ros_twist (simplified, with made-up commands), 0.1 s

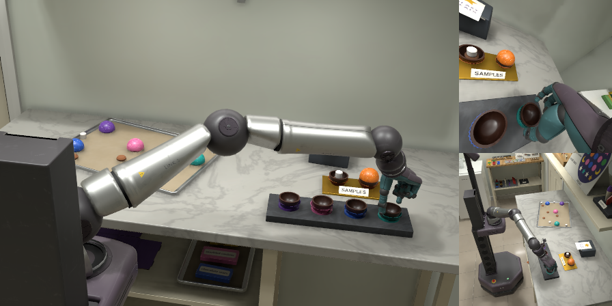R 433 -668 58, 0 0 -100, 77 -64 0, 41, tips 14 8 125, 16 84 126, 7 44 64, -10 42 56, -22 41 51. Base. Camera -783 -416 763, 89 12 -45, 15 -99 4

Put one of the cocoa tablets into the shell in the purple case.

twist: {linear: {x: -0.004, y: 0.001, z: 0.009}, angular: {x: 0.00, y: 0.00, z: 0.00}}
gripper: {position: 0.044}
thumb: {thumb_x: 0.004, thumb_y: 0.010, thumb_z: 0.000}
index: {index_x: -0.001, index_y: -0.011, index_z: 0.000}
middle: {middle_x: 0.000, middle_y: -0.004, middle_z: 0.014}
ring: {ring_x: -0.003, ring_y: 0.007, ring_z: 0.014}
little: {little_x: 0.000, little_y: 0.004, little_z: 0.011}
cmd_vel: {linear: {x: 0.000, y: 0.000}, angular: {z: 0.00}}
